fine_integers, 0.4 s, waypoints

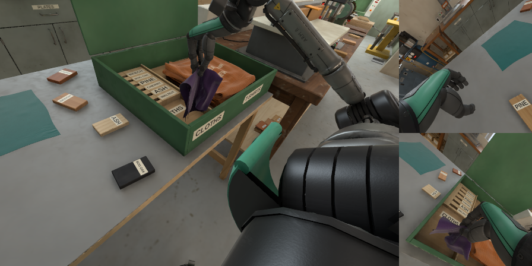R 414 -431 1019, -1 0 -100, 100 1 -1, 0, tips 15 37 125, 21 51 126, 3 51 126, -13 47 122, -28 49 109. L 568 295 998, 0 1 -100, -100 0 0, 50, tips 15 -14 125, 21 -79 126, 4 -79 125, -12 -80 122, -28 -81 109. Base. Head -50 38. Camera 138 -66 1239, 38 -60 -70, -75 -64 15
41422,-43131,101886,-21989,-22310,102,0,1494,3741,12474,2091,5105,12584,345,5147,12588,-1269,4680,12175,-2758,4909,10943,56848,29474,99840,-22229,22132,130,4965,1497,-1443,12457,2147,-7911,12573,396,-7906,12526,-1233,-7959,12150,-2782,-8149,10932,0,0,0,-8718,6631

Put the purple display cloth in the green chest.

41920,-43155,94556,-21328,-22695,306,0,1687,5728,11705,1974,3879,12122,476,4587,12338,-1268,4673,12175,-2797,4910,10938,56854,29490,99833,-22229,22133,128,4978,1514,-1492,12456,2143,-7925,12572,400,-7912,12522,-1230,-7978,12153,-2776,-8167,10929,5,-13,0,-8704,6631
